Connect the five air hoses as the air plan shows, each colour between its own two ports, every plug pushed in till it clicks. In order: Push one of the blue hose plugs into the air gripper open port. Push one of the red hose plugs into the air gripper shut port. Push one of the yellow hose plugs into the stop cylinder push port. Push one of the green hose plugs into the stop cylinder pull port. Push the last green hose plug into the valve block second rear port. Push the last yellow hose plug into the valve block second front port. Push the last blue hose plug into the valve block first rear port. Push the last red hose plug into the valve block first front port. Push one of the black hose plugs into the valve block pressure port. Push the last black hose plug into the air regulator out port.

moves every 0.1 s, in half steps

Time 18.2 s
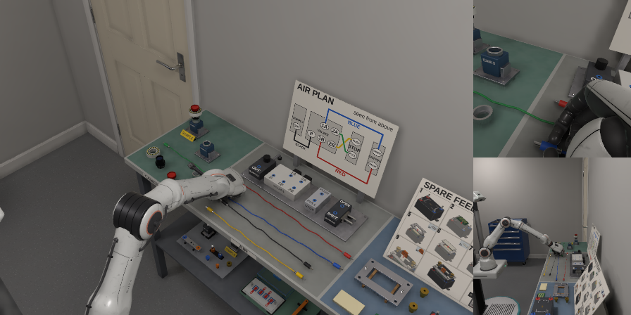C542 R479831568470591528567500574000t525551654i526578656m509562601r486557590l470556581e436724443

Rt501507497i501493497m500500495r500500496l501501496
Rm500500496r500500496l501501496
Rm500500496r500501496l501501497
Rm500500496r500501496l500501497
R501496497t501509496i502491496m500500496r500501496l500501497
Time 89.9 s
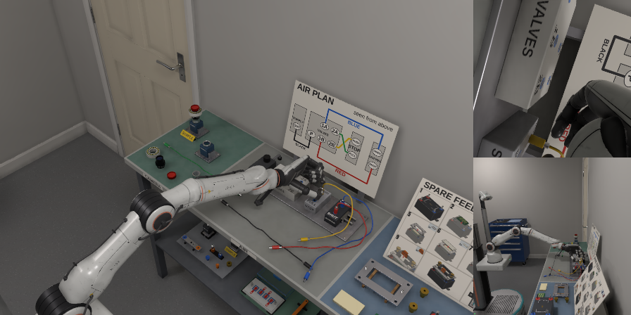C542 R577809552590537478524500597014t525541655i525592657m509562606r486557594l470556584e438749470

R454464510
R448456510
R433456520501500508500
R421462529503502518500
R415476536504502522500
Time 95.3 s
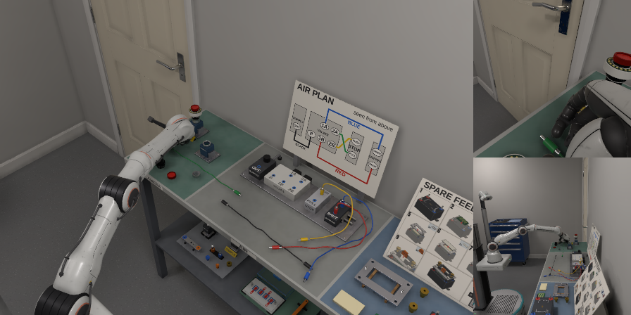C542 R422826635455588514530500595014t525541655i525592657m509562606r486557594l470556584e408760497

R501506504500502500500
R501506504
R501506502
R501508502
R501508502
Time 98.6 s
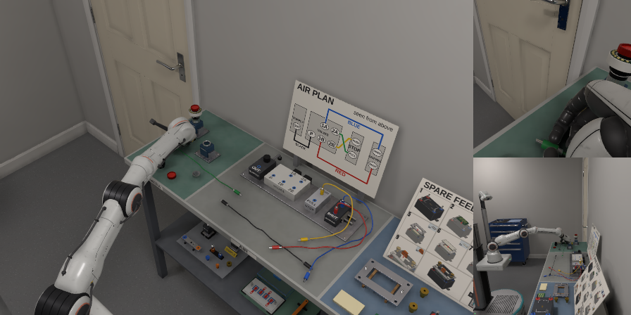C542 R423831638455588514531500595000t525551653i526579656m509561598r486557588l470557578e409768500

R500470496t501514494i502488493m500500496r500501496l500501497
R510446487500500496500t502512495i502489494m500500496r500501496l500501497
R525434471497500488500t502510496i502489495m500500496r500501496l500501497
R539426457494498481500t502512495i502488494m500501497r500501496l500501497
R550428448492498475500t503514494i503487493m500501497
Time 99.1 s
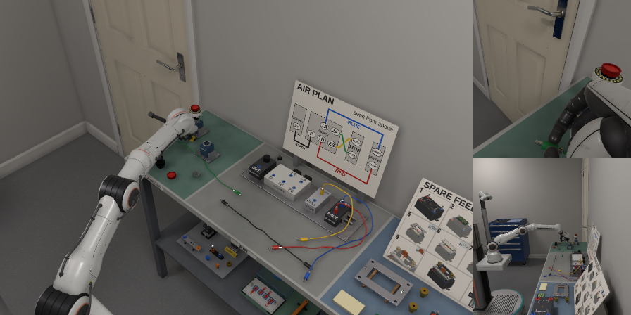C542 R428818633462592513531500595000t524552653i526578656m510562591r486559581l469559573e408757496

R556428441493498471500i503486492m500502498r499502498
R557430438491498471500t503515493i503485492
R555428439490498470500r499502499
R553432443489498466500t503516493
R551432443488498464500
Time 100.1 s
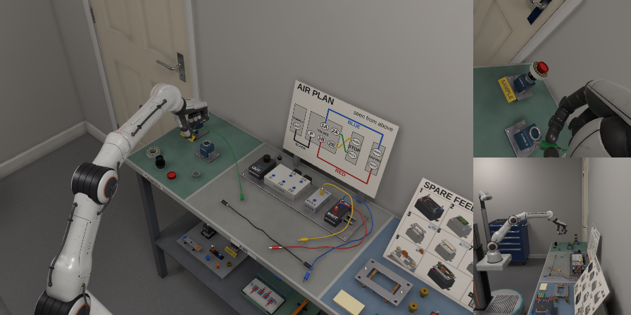C542 R457785603522597496528497596000t524553655i531578657m510564589r485561579l469559572e400727477

R532450457487498462500
R534450454489498461500
R534450454490498463500
R535450452488500464500t505516492i502485491
R540448450487500462500
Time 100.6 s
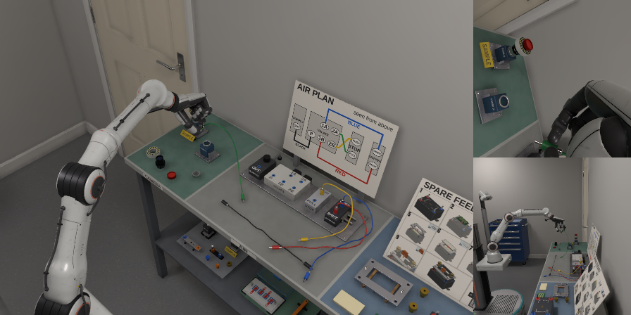C542 R468771591553584488526498597000t524553654i527578657m510564589r485561579l469559572e395720468

R542448449489498461500
R541448447490498463500
R543446446490500463500
R545444446489500461500
R545442446490500463500
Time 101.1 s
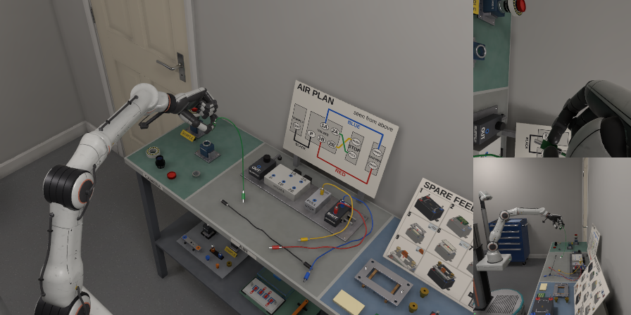C542 R481756577578560482524498597000t525553654i527578657m510564589r485561579l469559572e391713458

R544432448490500465500
R541420451489500468500
R529416465493500477500
R514414481496500489500
R509420484498500494500t504514493i501487492m500500499
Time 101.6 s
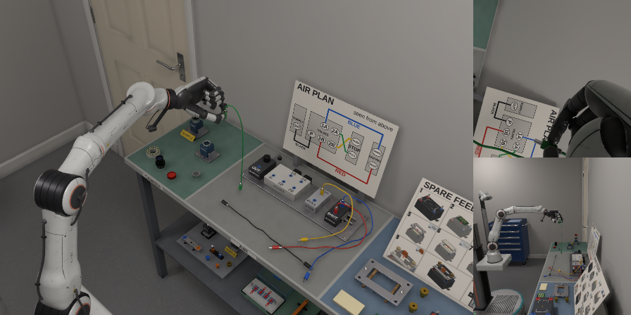C542 R490734566590538479523500597000t525553654i527578657m510564589r485561579l469559572e390710451

R514440471t504512495i501489494
R522464459t504513493i502488493
R525482455t504515492i503486492
R522496459t504511495i502490495r500501499
R522498459t503507497i501494497m500501500l500500499
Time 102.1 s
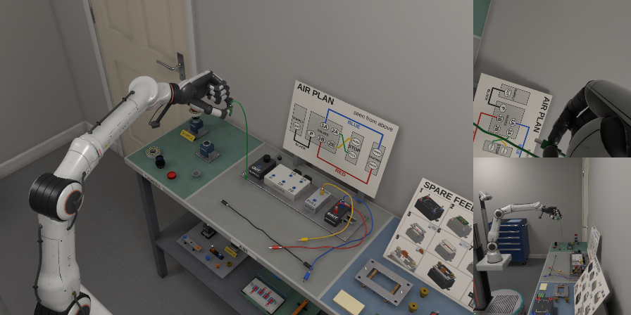C542 R496726557590537479523500597000t526553654i526578657m510564588r485561579l469559572e389708444

R529498448
R538498429
R538498429l501500501
R529498443i501492496
R524500456i501493496
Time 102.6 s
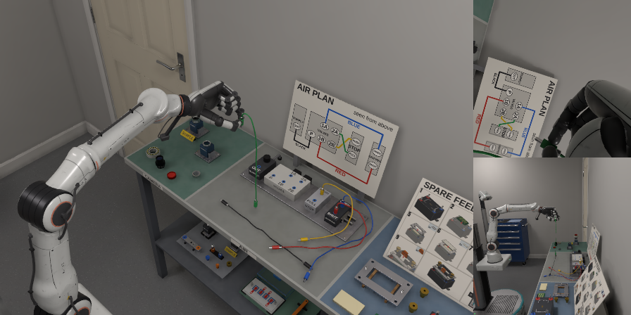C542 R504726541590537479523500597000t527552654i526579657m510565588r486562579l469559572e387705434

R522498459t501507497
R522510459
R522530457
R519552467
R509562484
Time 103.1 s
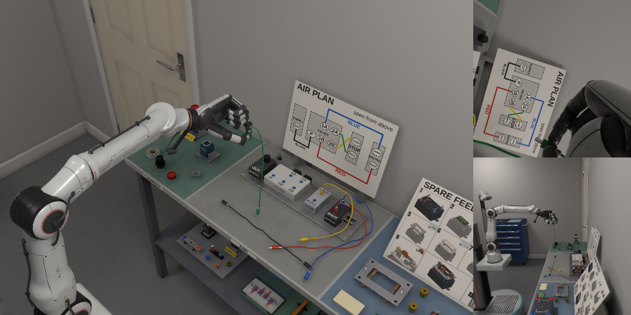C542 R510732531590537479523500597000t526552654i526579657m510565588r486562579l469559572e385704429

R505568496t502509496i502492495
R512570497t502510496i502490495
R529570497t502512495i502489494
R549572498t502513494i502487493
R549560498t503515493i503486492
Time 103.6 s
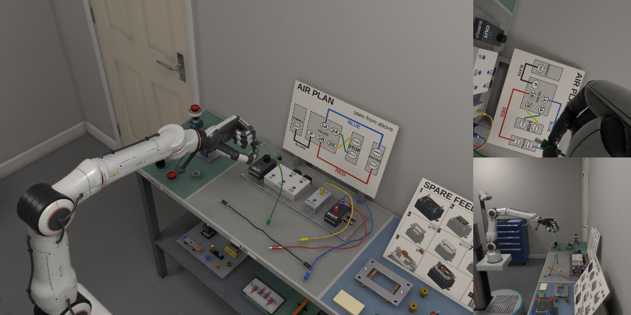C542 R517752531590537478523500597000t526553655i526578657m510565588r486562579l469559572e389705433

R525528499t503516492i503485491
hold
hold
Rt502512495i502489494
Rt502507497i502493497l500500499
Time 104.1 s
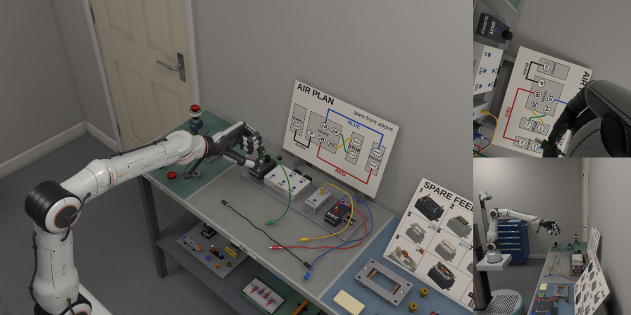C542 R520756531590537479523500597000t526553654i526578656m510565588r486562579l469559572e391706435

Rt502506497i501493497
R518512497i501494497l501500500
R556540499t501506497
R583560504
R592562509
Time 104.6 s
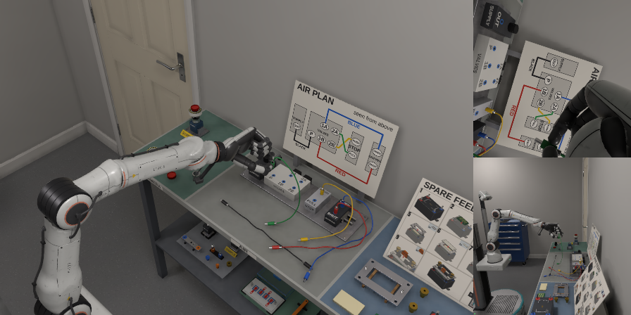C542 R531763531590538478524500597000t526552655i526578657m510565588r486562579l469559572e398708441

R588558517t501507497i501493496
R587558524t501508496i501492495
R588556527t502510496i502491495
R588554532t502511495i502490495
R584554533t502512494i502489494
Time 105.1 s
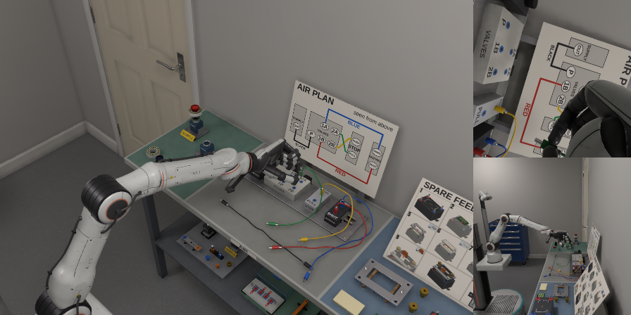C542 R555780538590538477524501597000t526552655i526578657m510565588r486562579l469559572e417720454

R582562532
R566570525
R542574518
R520568512
R507552506
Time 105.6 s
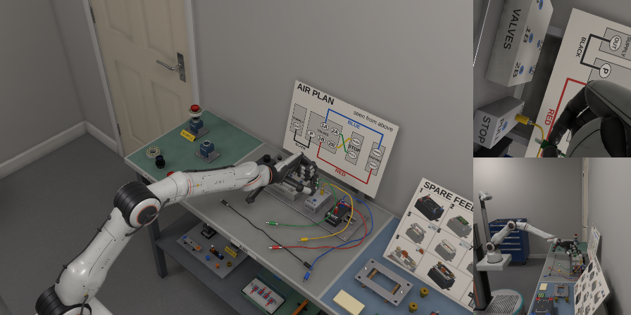C542 R570801543590538478524501597000t526552655i526578656m510565588r486562579l469559572e431736463

R501530502t501510495i502491495
R500512500t501506497i501494497
Rt501505498i501495498
hold
hold
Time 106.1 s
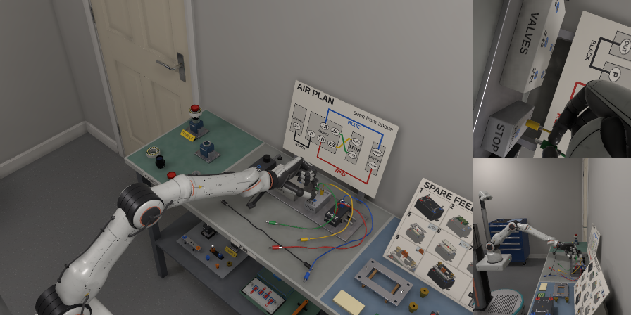C542 R571805544590537478523500597000t526552655i526578657m510565588r486562579l469559572e432737464

Ri501495497
hold
R497498499
hold
hold
R497498497
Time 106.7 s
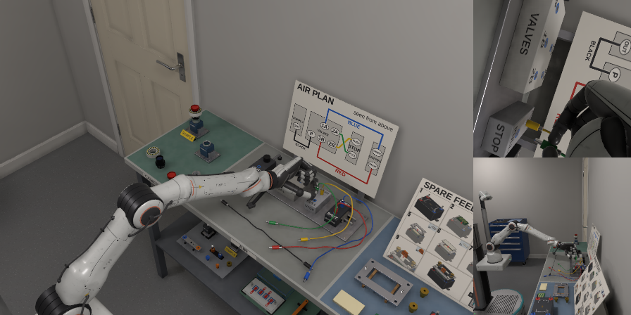C542 R570805544590537478523500597000t526552655i526578657m510565588r486562579l469559572e432737464

hold
R497500499
R499512496
R499524496
R499524496
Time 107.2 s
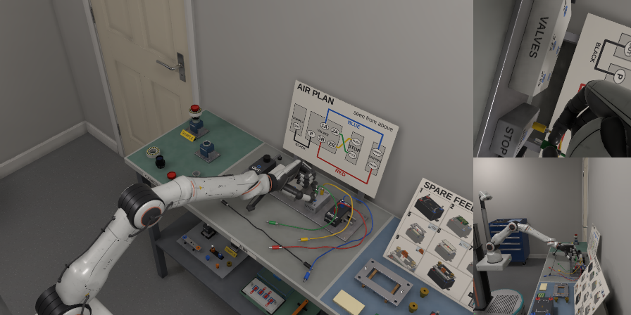C542 R570809543590538478523500597000t526552655i526578657m510565588r486562579l469559572e433738465

R499516498
R497510499
R497508499
R499504498
R499504498
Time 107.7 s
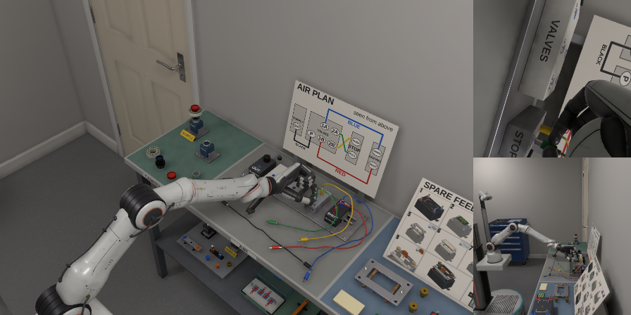C542 R570812543590537478523500597000t526552655i526578657m510565588r486562579l469559572e433739465

R499504498
R497504499
R497502499
R496500500
R496502500
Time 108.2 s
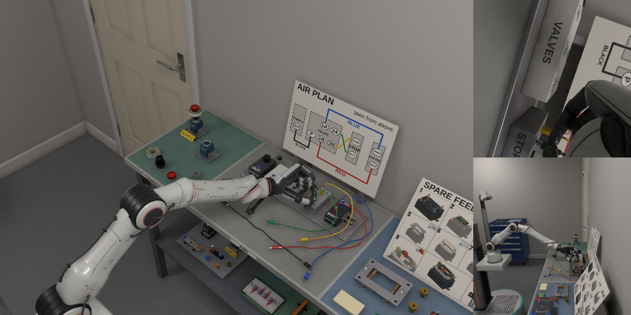C542 R570813544590537478523500597000t526552655i526579657m510565588r486562579l469559572e433740466

R496502500
R496504500
R497506499t500506497i501494497
R499508496t501507496i502492496
R499508496t501509496
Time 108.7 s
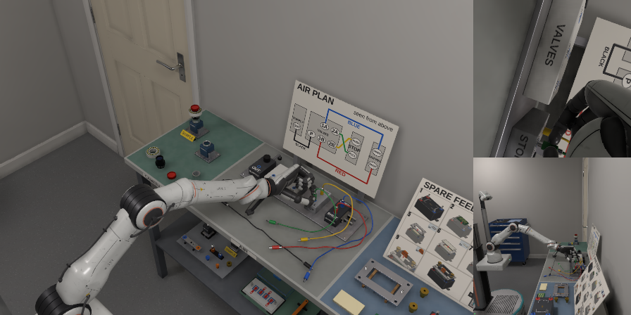C542 R569814544590537478523500597000t525552654i526579657m510565588r486562579l469559572e433740466

Rt502510496i502490495
Rt502511495i502489494
Ri502488493
hold
Rt501508496i501491495
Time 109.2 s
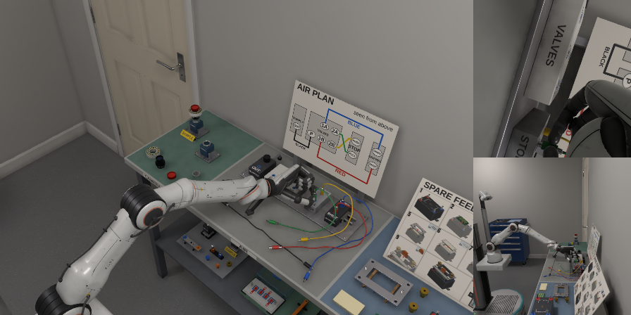C542 R569814544590537478523500597000t525553655i527579657m510565588r486562579l469559572e434740466

R499500496t500503499i500497499
R499498496t500499500i500501500l500500501
Rt500498500i500502500l500500501
R499498498t500498500i500502500l501500500
Rt500497500i500502500l501500500
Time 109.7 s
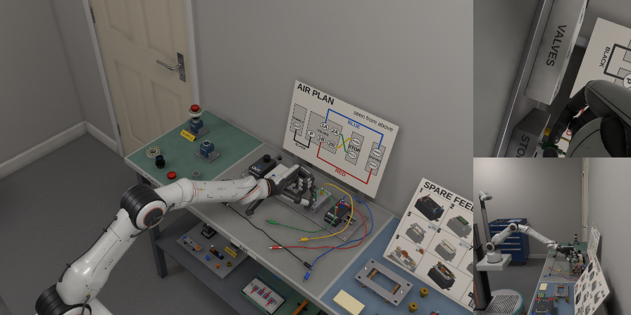C542 R569814544590537478523500597001t525551655i527581657m510565588r486562579l469559572e433740466

R499494498t500495500i499506500m500499503r500499502l501499501
R505484496t500497500m500498509l500500504
R509474494i499503499m500497510r500497508l500498504
R507480495m499498510r500498505l501497508
Rm499500507r500498509l501498504
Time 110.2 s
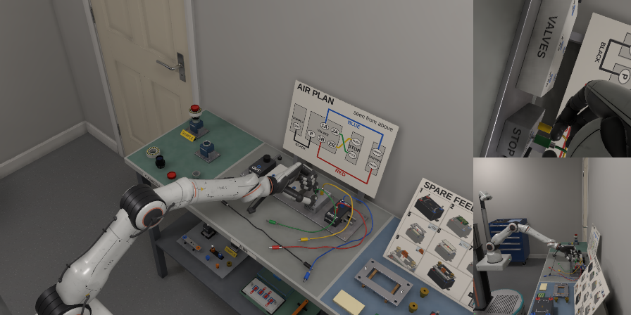C542 R571811543590538478523500597005t525547655i525586656m509561601r486559586l469556579e433739465

Rm500500503r500499507l501500502
R498496501t500503500i500497500m500501504r500499506l501499505
Rt500505500i500495500l501499505
hold
Rt500504500i501495500
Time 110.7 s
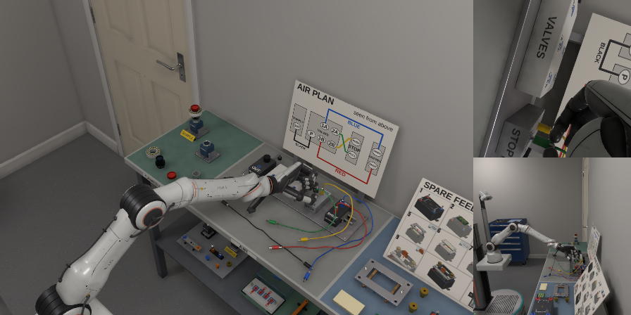C542 R571810543590537478523500597000t525552655i526582657m509562605r486557594l470555584e433739465

Ri501495500
Rt500503500i501495500
Rt500502498i500497498m500500499
Rt501509495i501491494m500500496r500500497l501501497
Rt502516491i503485490m500499495r500500496l501501496
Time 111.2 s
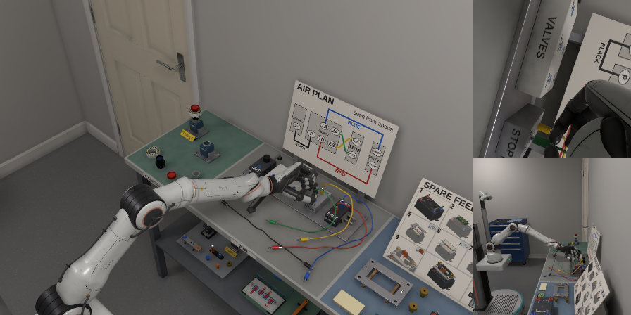C542 R571810543590537478523500597000t525555653i526578655m509562602r486557591l470556582e433739465

Rt502518491i503482490m500500495r500500496
R499500496i503483491m500500495r500500496l501501496
R498506494m500500496r500500496
R497514493t501517491i498482489m500500496r500501496l500501497
R497518493m500500496r500501496l500501497
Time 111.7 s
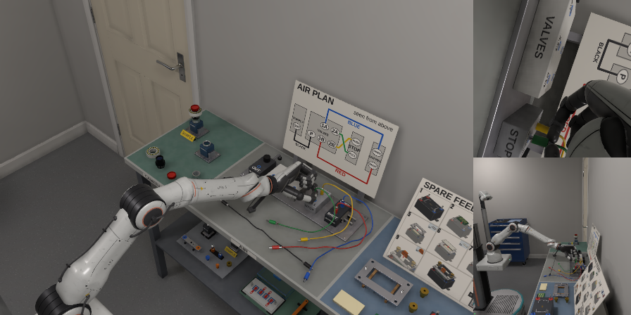C542 R571810544590537479523499597000t525556654i531579656m509562595r486558586l470558577e433739465

R496524491m500500496r500501496l500501497
R496530491m500500496r500501496l500501497
R496534489
R497536488m500501497r499502498l500501498
hold
